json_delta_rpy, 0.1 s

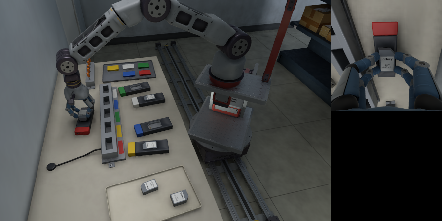R 787 -507 52, -1 0 -100, 50 -87 0, 30, tips 19 -21 146, 18 25 146, -18 24 146, -18 -22 146. Base. Camera 1335 142 744, -68 -31 -66, -42 91 0

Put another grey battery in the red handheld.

{"arm": {"position": {"x": -0.8, "y": 0.3, "z": -4.4}, "rotation": {"roll": 0.0, "pitch": 0.0, "yaw": 0.3}, "grip": 0.12}}
